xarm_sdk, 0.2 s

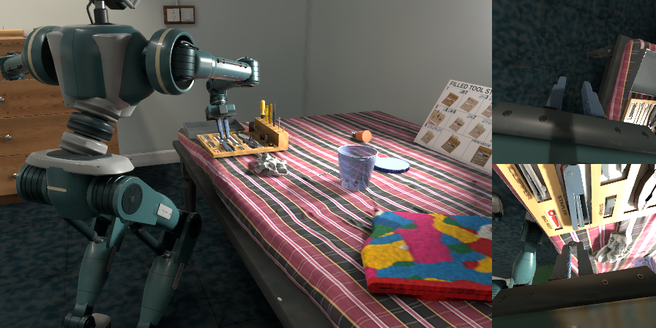R 457 -188 86, -40 -34 -85, 64 -77 0, 12. L 459 314 182, 34 0 -94, 60 -77 22, 28. Base. Camera -1064 -846 575, 88 33 -34, 35 -94 0
right.set_servo_cartesian([456.6, -188.3, 85.7, 179.8, 31.7, 39.9])
right.set_gripper_position(92)
left.set_servo_cartesian([459.3, 313.7, 181.6, 167.1, -15.5, 41.4])
left.set_gripper_position(220)
base.move(0.0, 0.0, 0.0)

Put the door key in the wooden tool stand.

right.set_servo_cartesian([459.7, -157.7, 72.2, 180.1, 31.3, 39.7])
right.set_gripper_position(0)
left.set_servo_cartesian([459.3, 313.7, 181.9, 167.0, -15.5, 41.4])
base.move(-0.2, -0.1, 0.0)
